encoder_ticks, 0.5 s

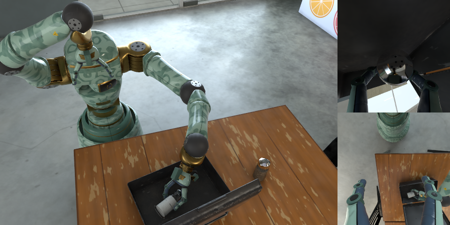R joints 152 15 -85 75 133 -115 -19, 358 -13 1036, 0 0 -100, 0 100 0, 83, tips 0 -50 96, 0 49 97. L joints 98 33 -72 62 -81 56 36, 641 112 785, 47 -57 -67, 88 36 31, 31, tips 0 21 96, 0 -21 96. Torso joints 128. Camera 979 -5 1509, -66 22 -72, 32 95 0
3773,2224,1080,2901,3557,735,1837,83,0,-50,96,0,49,97,3158,2428,1232,2750,1130,2690,2456,31,0,21,96,0,-21,96,128

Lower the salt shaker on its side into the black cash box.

3773,2224,1080,2901,3557,736,1837,83,0,-49,96,0,49,97,3140,2429,1230,2752,1128,2674,2450,16,0,0,88,0,9,83,128
